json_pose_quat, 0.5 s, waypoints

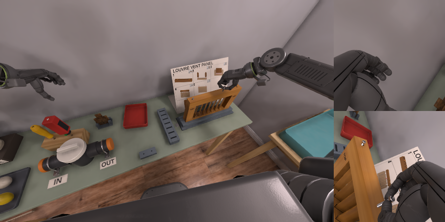R 502 -366 1063, 9 4 -100, 57 82 9, 0, tips 15 30 90, 17 44 92, 6 37 60, -8 34 53, -18 33 48. L 514 340 1151, 14 -3 -99, -97 17 -14, 63, tips 13 -2 104, 18 -77 105, 4 -77 105, -11 -77 102, -23 -76 91. Base. Head -10 52. Camera 127 -13 1433, 61 -11 -79, -18 -98 0
{"right": {"position": [0.502, -0.366, 1.063], "rotation": [0.037, 0.302, 0.952, 0.034], "gripper": 0.000, "thumb": [0.015, 0.030, 0.090], "index": [0.017, 0.044, 0.092], "middle": [0.006, 0.037, 0.060], "ring": [-0.008, 0.034, 0.053], "little": [-0.018, 0.033, 0.048]}, "left": {"position": [0.514, 0.340, 1.151], "rotation": [0.044, -0.641, 0.764, -0.055], "gripper": 0.063, "thumb": [0.013, -0.002, 0.104], "index": [0.018, -0.077, 0.105], "middle": [0.004, -0.077, 0.105], "ring": [-0.011, -0.077, 0.102], "little": [-0.023, -0.076, 0.091]}, "base": [0.000, 0.000, 0.000], "head": [-0.176, 0.906]}

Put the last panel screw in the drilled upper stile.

{"right": {"position": [0.552, -0.488, 1.058], "rotation": [0.042, 0.344, 0.937, 0.041], "thumb": [0.014, 0.033, 0.090], "index": [0.016, 0.042, 0.091], "ring": [-0.008, 0.034, 0.054]}, "left": {"thumb": [0.013, -0.001, 0.104], "little": [-0.023, -0.078, 0.090]}, "head": [-0.171, 0.905]}
